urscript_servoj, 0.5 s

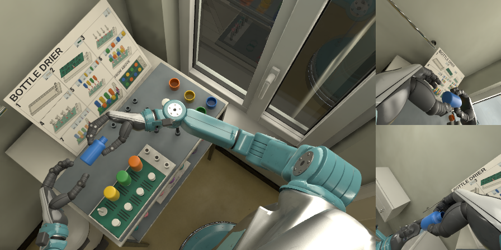R joints 21 19 -13 89 114 -38 -9, 542 -96 232, 6 100 -2, 96 -5 27, 29, tips 15 23 125, 21 66 126, 4 67 125. L joints 45 30 -53 91 95 -19 54, 549 -10 231, -7 -100 0, -96 7 26, 52, tips 15 -13 125, 21 -80 125, 4 -80 125. Torso joints 317. Base. Camera 216 -3 1035, 18 -31 -93, -85 -53 1
servoj([0.3614, 0.3322, -0.2224, 1.5608, 1.9876, -0.6689, -0.1611]) # right
rq_move(178) # right
set_thumb([0.015, 0.023, 0.125]) # right
set_index([0.021, 0.066, 0.126]) # right
set_middle([0.004, 0.067, 0.125]) # right
servoj([0.7895, 0.5266, -0.9299, 1.5814, 1.6533, -0.3249, 0.9407]) # left
rq_move(116) # left
set_thumb([0.015, -0.013, 0.125]) # left
set_index([0.021, -0.080, 0.125]) # left
set_middle([0.004, -0.080, 0.125]) # left
set_torso([0.317])
set_base([0.000, 0.000, 0.0000])

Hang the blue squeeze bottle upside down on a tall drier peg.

servoj([0.3561, 0.3201, -0.2246, 1.5668, 1.9819, -0.6467, -0.1539]) # right
rq_move(217) # right
set_thumb([0.015, 0.032, 0.123]) # right
set_index([0.021, 0.060, 0.125]) # right
set_middle([0.004, 0.066, 0.125]) # right
rq_move(115) # left
set_thumb([0.015, -0.012, 0.125]) # left
